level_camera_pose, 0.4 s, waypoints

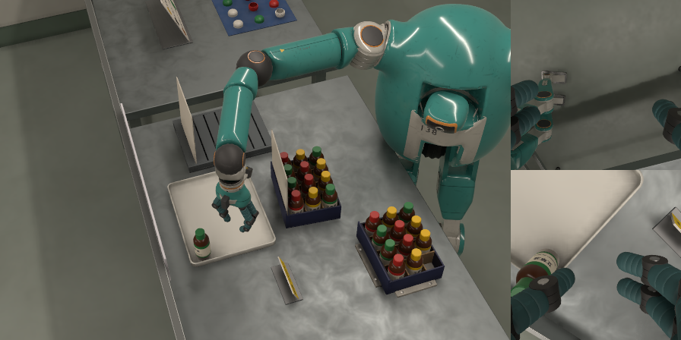R -109 1461 1113, 0 100 0, 89 0 -46, 33, tips 0 -25 145, 12 24 147, -12 24 147. L 908 1332 1134, 0 100 0, -9 0 -100, 90, tips 0 54 146, 12 -53 147, -12 -53 147. Base. Camera 1619, -3 75 66, 100 4 0
R473865528500600500589500454033t500500500i500500500m500500500 L727833533500600500491500400090t500500500i500500500m500500500 B500500500

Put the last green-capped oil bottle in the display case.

R449868529499600501589501454033 L727833533500600501491501400090
